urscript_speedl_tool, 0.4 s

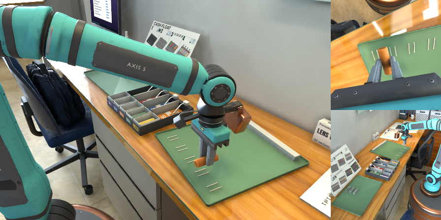R 116 475 550, 0 100 -1, -43 0 90, 23. Camera 561, 0 50 87, 100 0 0

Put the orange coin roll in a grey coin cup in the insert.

speedl(in_tool([0.041, 0.266, -0.003, 0.00, -0.01, -0.08]), a=5)
rq_move(254)
